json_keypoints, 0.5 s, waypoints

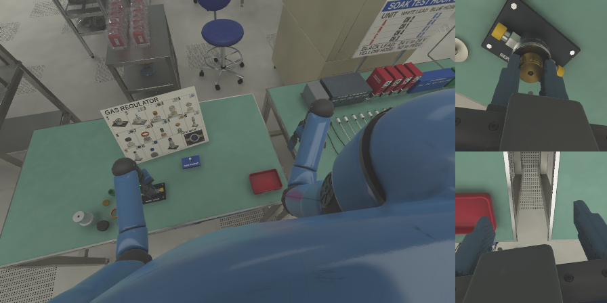R 385 -496 177, 0 0 -100, 0 -100 0, 94. L 488 194 71, 0 0 -100, 29 -96 0, 27. Base. Camera 91 -25 916, 45 -19 -87, -39 -92 0
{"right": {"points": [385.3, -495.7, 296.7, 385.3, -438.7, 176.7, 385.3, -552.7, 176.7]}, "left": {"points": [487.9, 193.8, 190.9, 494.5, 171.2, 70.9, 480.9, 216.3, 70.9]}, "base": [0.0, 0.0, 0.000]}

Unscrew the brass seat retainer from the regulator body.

{"right": {"points": [384.4, -495.3, 296.2, 384.4, -438.3, 176.2, 384.4, -552.3, 176.2]}, "left": {"points": [487.8, 194.3, 192.6, 497.7, 192.3, 72.6, 478.0, 195.8, 72.6]}, "base": [0.1, 0.4, 0.001]}
